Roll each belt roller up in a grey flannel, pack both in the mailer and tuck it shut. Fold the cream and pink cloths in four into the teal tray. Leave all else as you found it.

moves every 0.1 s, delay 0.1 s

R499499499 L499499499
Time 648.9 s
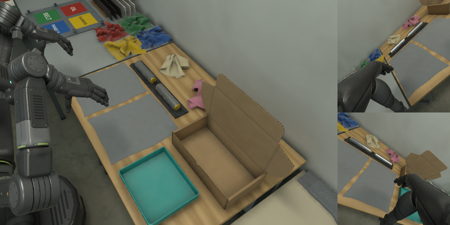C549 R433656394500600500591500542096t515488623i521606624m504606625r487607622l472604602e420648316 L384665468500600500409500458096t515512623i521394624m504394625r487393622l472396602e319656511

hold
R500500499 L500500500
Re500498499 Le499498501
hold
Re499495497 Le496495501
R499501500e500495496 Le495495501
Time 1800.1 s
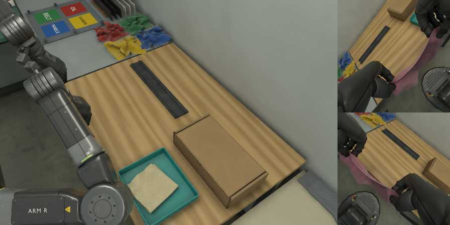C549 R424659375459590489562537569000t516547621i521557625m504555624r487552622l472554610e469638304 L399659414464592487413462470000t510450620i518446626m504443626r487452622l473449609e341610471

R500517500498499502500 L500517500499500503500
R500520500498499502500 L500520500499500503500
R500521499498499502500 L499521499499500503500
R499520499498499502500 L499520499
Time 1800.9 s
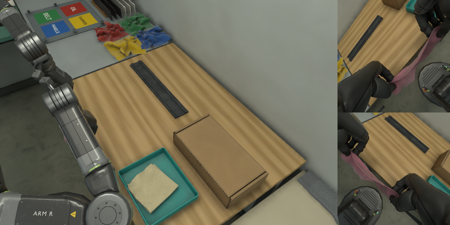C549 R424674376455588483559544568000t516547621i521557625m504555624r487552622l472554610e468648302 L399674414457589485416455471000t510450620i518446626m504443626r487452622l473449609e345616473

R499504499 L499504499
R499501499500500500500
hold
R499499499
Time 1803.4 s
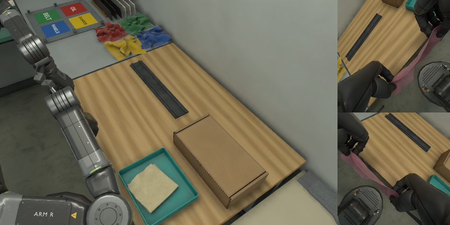C549 R424676376454587483559544568000t516547621i521557625m504555624r487552622l472554610e468649301 L399676414457589485416455471000t510450620i518446626m504443626r487452622l473449609e346617473

R509508505502500498500 L508509506501500498500
R511509507502501498500 L510510506501500497500
R512511508502501498500 L511511508501500497500
R512511508502501497500 L512511508501500497500
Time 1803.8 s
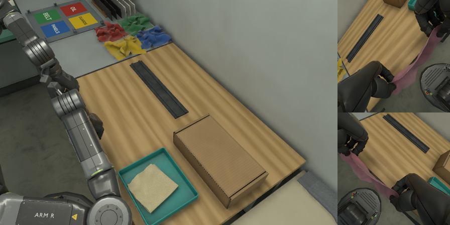C549 R429680379456589485560541568000t516547621i521557625m504555624r487552622l472554610e468651301 L403680417460591486414458470000t510450620i518446626m504443626r487452622l473449609e346620474

R513510508503501497500 L513511508501500496500
R513508508503501497500 L513509509502500495500
R513507508503501497500 L512507509502500495500
R513506508504501496500 L513506509502500495500
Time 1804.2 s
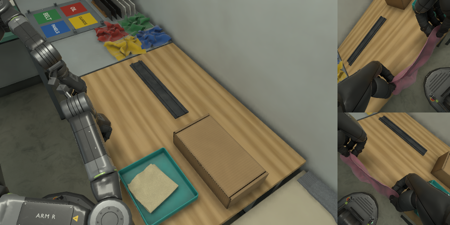C549 R435685383460591489563536569000t516547621i521557625m504555624r487552622l472554610e467653300 L409685421465593488412463470000t510450620i518446626m504443626r487452622l473449609e347623474

R514506508505501495500 L514506509502500494500
R515505509505501494500 L514505509502500493500
R515504509505502494500 L514504509503500492500e498503501
R514504509506502494500 L514503510503500492500e497500501
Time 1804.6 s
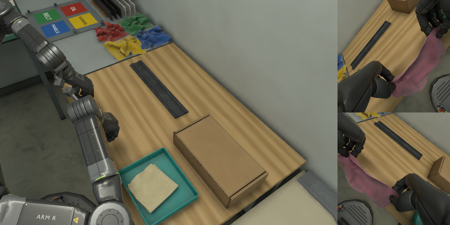C549 R441687387467594496566526570000t516547621i521557625m504555624r487552622l472554610e467655299 L416688425474596491409473469000t510450620i518446626m504443626r487452622l473449609e347625475

R514503508506502494500 L514503510503500492500
R515502509505502495500 L515502510503500492500
R515501510505501495500 L515502509502500493500
R514502510505501495500 L514501509502500494500
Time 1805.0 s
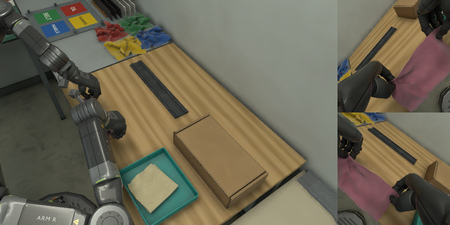C549 R448689391474596504569516570000t516547621i521557625m504555624r487552622l472554610e467657298 L423689430484599495407484468000t510450620i518446626m504443626r487452622l473449609e346626475

R514501509505502495500e500500499 L514501510502500494500
R515501508504502495500 L514500510502500493500
R515500508504501495500 L514501509502500493500
R514501509504501496500 L514500509502500494500
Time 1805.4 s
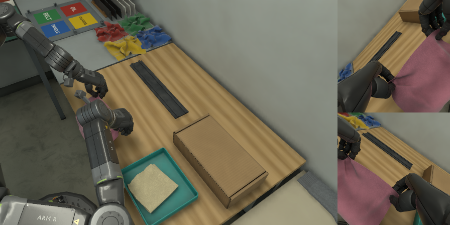C549 R455690395481598510572507569000t516547621i521557625m504555624r487552622l472554610e467657298 L429690434493600497405493468000t510450620i518446626m504443626r487452622l473449609e346629475

R514500510504501496500 L514500509502500495500
R514500509504501496500 L514500509502499495500
R515500509504501496500 L515501509502499494500
R515500509504501496500 L515500510502500495500e504503499
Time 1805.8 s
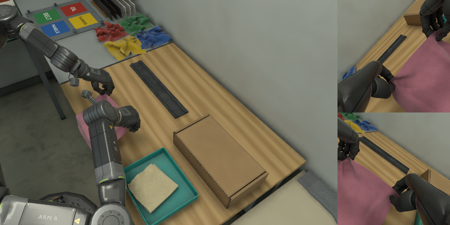C549 R461690400486598516573499569000t516547621i521557625m504555624r487552622l472554610e466659299 L436691438501600500405501467000t510451620i518446625m504443626r487452622l473449609e348631475

R515500510503501496500 L515500511502500495500e505501498
R516501510503501497500 L515500510502500496500
R517501511503502497500 L517501511501500496500
R518501511503501497500 L518501512501500496500
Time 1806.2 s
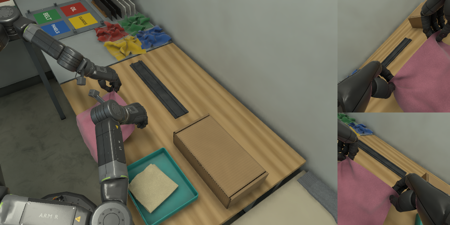C549 R469691405491598520574493567000t516547621i521557625m504555624r487552622l472554610e466659301 L443691443506600502406506468000t510451620i518446625m504443626r487452622l473449609e350632475

R519500512503501497500 L519500512502500495500
R519500512503501497500 L519499512502500495500
R518500512503501497500 L518500512501500496500
R517500511503501497500 L517500511501500497500
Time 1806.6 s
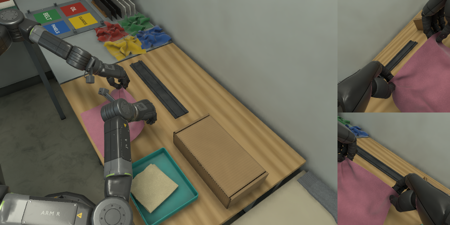C549 R477692410495597523574488566000t516547621i521557625m504555624r487552622l472554610e466661304 L452692449512599504406513468000t510451620i518446625m504443626r487452622l473449609e352634474

R516500509503501497500e501499506 L515500510501500497500e508501497
R513500508 L513500508501500497500e506500498
R510499506 L510500506501500497500
R507499504501500499500 L507499504
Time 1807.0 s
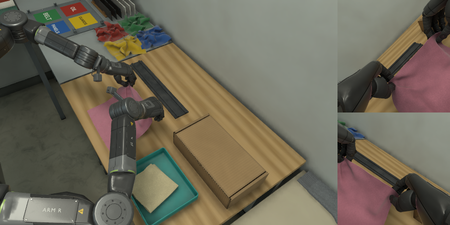C549 R483692414498597526574484565000t516547621i521557625m504555624r487552622l472554610e466660307 L458692453515599505407516468000t510451620i518446625m504443626r487452622l473449609e355634473

R504499502 L503499502
R500499500501500499500
hold
hold
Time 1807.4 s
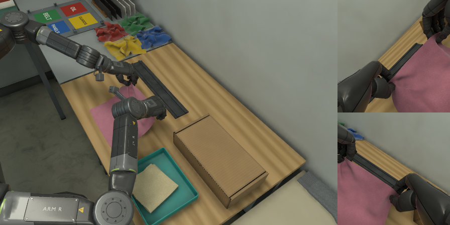C549 R484692415499596527574483565000t516547621i521557625m504555624r487552622l472554610e466660307 L459692453516599505407517468000t510451620i518446625m504443626r487452622l473449609e356635473

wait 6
R500500500 L500499500
Re498497501 Le501497498
Re496494500 L499500499e501495497
Re495492500 L499499499e501493497
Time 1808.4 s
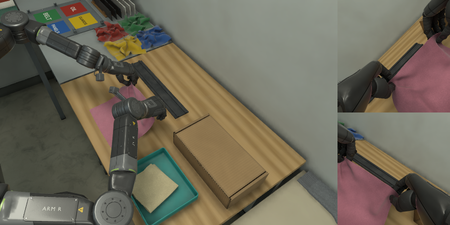C549 R484692415499596527574483565000t516547621i521557625m504555624r487552622l472554610e465659307 L459692454516599505407517468000t510451620i518446625m504443626r487452622l473449609e356633473

Re495492500 Le502493496
R499500499e495490500 Le502492496
Re494488500 Le502491496
Re493488501 Le502491495
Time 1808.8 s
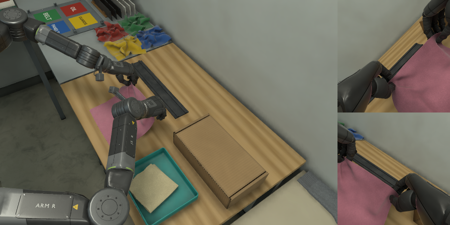C549 R484692415499596527574483565000t516547621i521557625m504555624r487552622l472554610e463655306 L459692453516599505407517468000t510451620i518446625m504443626r487452622l473449609e356630471

Re493487501 Le502490495
Re493487501 Le503490495
Re494487501 Le503490495
Re494488502 Le503491495
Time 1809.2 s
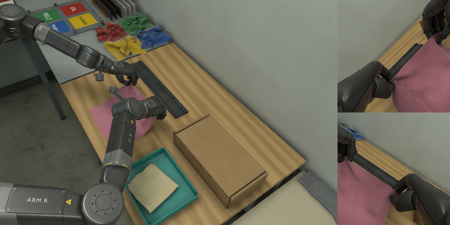C549 R484692415499596527574483565000t516547621i521557625m504555624r487552622l472554610e460649306 L459692454516599505407517468000t510451620i518446625m504443626r487452622l473449609e357625469

Re495489502 Le502492496
R499498499e495490502 L499498500e502493496
Re496492502 Le502494497
Re497493502 Le502495497
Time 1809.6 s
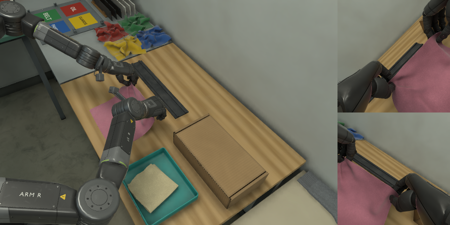C549 R484692415499596527574483565000t516547621i521557625m504555624r487552622l472554610e458645307 L459692454516599505407517468000t510451620i518446625m504443626r487452622l473449609e357622468

R499499499
hold
L499498499
hold
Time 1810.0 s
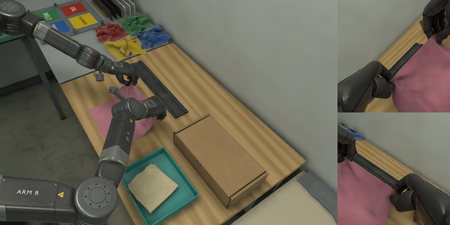C549 R484692415499596527574483565000t516547621i521557625m504555624r487552622l472554610e458644307 L459693454516599505407517468000t510451620i518446625m504443626r487452622l473449609e358621467

hold
hold
R497496498499500501500 L497496498500499501500
R495493497498500502500 L495493496499499503500
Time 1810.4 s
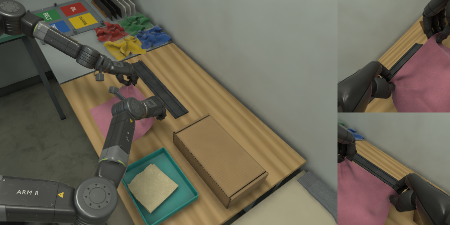C549 R484692415498596526574484565000t516547621i521557625m504555624r487552622l472554610e458644307 L459692453515599505407516468000t510451620i518446625m504443626r487452622l473449609e357621467

R493490496497499504500 L494490495499500504500
R492489495496499504500 L493488495498500505500
R491489494495499504500 L491488494498500506500
R490489493496499504500 L490488492498500506500e501485500
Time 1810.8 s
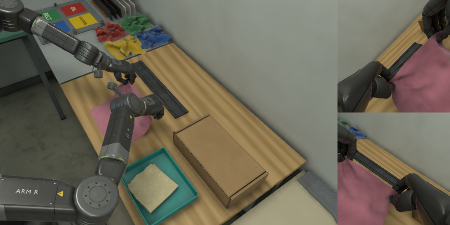C549 R481688413493597521574491567000t516547621i521557625m504555624r487552622l472554610e459641307 L456688451509600503406509467000t510451620i518446625m504443626r487452622l473449609e357617468

R489489493497499504500 L489490492499500505500
R489491493498499503500 L489492492499500503500
R488494492 L488495493
R489495492500500500500 L489494493500500499500
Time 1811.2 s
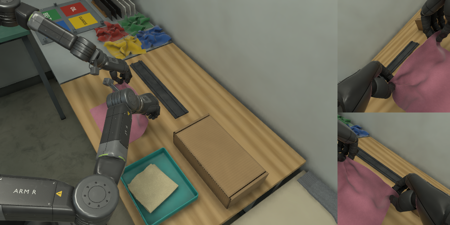C549 R476685410488598518574496568000t516547621i521557625m504555624r487552622l472554610e460638305 L451685448504600501406504467000t510451620i518446625m504443626r487452622l473449609e356613469

R488496492501501499500 L488495492
R487496492501501498500 L487496491501500498500
R486497491501500498500 L486497491501500498500
R486497491502500498500 L486497491501500498500
